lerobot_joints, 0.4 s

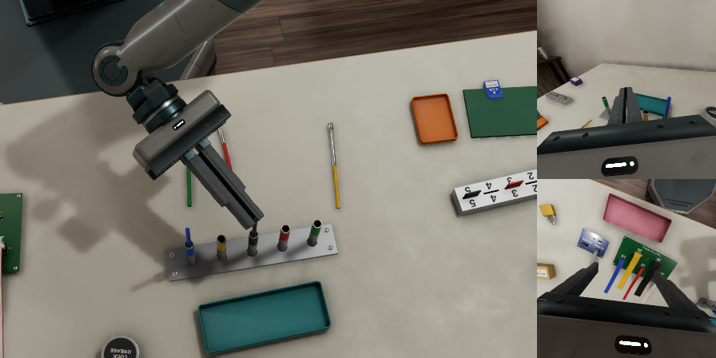R joints 103 58 -93 97 -82 97 -141, 602 -399 175, 0 0 -100, 0 100 0, 128. L joints 100 10 -124 100 -151 96 127, 781 99 135, 89 37 -27, 39 -92 0, 5. Torso joints 638. Camera 1145 -68 1258, -34 17 -93, 34 94 5
{"right_j1.pos": 103.2, "right_j2.pos": 57.7, "right_j3.pos": -93.1, "right_j4.pos": 96.8, "right_j5.pos": -82.1, "right_j6.pos": 97.0, "right_j7.pos": -140.6, "right_grip.pos": 100, "left_j1.pos": 99.8, "left_j2.pos": 9.7, "left_j3.pos": -123.6, "left_j4.pos": 99.6, "left_j5.pos": -151.5, "left_j6.pos": 96.2, "left_j7.pos": 127.1, "left_grip.pos": 4, "t1.pos": 637.8}

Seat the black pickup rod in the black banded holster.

{"right_j1.pos": 103.3, "right_j2.pos": 57.7, "right_j3.pos": -93.1, "right_j4.pos": 96.8, "right_j5.pos": -82.1, "right_j6.pos": 97.0, "right_j7.pos": -140.6, "right_grip.pos": 100, "left_j1.pos": 99.9, "left_j2.pos": 9.8, "left_j3.pos": -123.5, "left_j4.pos": 99.8, "left_j5.pos": -151.2, "left_j6.pos": 96.0, "left_j7.pos": 127.1, "left_grip.pos": 17, "t1.pos": 637.5}
